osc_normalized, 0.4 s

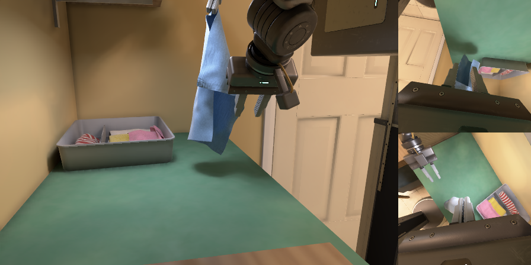R 466 -50 429, 36 34 -87, 91 -34 24, 2. L 426 123 209, -4 -69 -72, 100 -8 2, 30. Base. Camera 617 674 301, -16 -96 -24, -99 16 0

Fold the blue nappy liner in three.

[-0.015, 0.004, -0.001, -0.148, -0.015, 0.350, 0.99, 0.000, 0.000, 0.000, 0.000, 0.000, 0.000, 0.46, 0.000, 0.000, 0.000]
